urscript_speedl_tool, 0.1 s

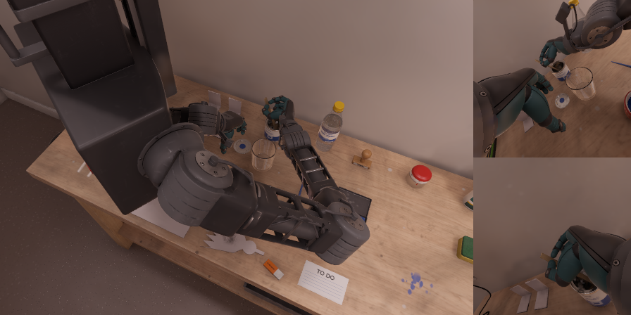R 106 853 765, -71 34 62, 65 -1 76, 2, tips 18 34 106, 19 56 108, 6 45 63, -10 43 56. L -9 844 607, 1 100 1, -58 1 -81, 78, tips 15 0 125, 21 -93 126, 4 -93 126, -12 -94 122. Base. Camera 979, 0 84 54, 100 0 0

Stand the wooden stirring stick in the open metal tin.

speedl(in_tool([-0.040, 0.001, 0.003, 0.00, 0.00, 0.00]), a=5) # right
rq_move(255) # right
set_thumb([0.003, 0.005, 0.011]) # right
set_index([0.000, 0.000, 0.000]) # right
set_middle([0.000, 0.000, 0.000]) # right
set_ring([0.000, 0.000, 0.000]) # right
speedl(in_tool([0.000, 0.000, 0.000, 0.00, 0.00, 0.00]), a=5) # left
rq_move(48) # left
set_thumb([0.000, 0.000, 0.000]) # left
set_index([0.000, 0.000, 0.000]) # left
set_middle([0.000, 0.000, 0.000]) # left
set_ring([0.000, 0.000, 0.000]) # left
set_base([0.000, 0.000, 0.00])
